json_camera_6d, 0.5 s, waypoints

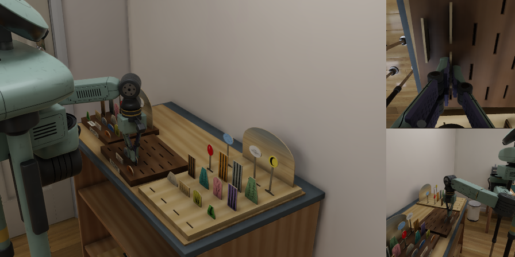R -202 88 1510, -1 91 42, 86 -20 46, 3. Base. Camera 784, 1 -91 -42
{"arm": {"position": [-0.202, 0.088, 1.510], "rotation": [-0.507, -0.366, 0.780, 0.862, -0.205, 0.464], "gripper": 0.003}, "base": [0.000, 0.000, 0.000]}

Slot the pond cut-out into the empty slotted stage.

{"arm": {"position": [-0.202, 0.100, 1.516], "rotation": [-0.507, -0.365, 0.780, 0.862, -0.206, 0.464], "gripper": 0.000}, "base": [-0.001, 0.000, 0.000]}
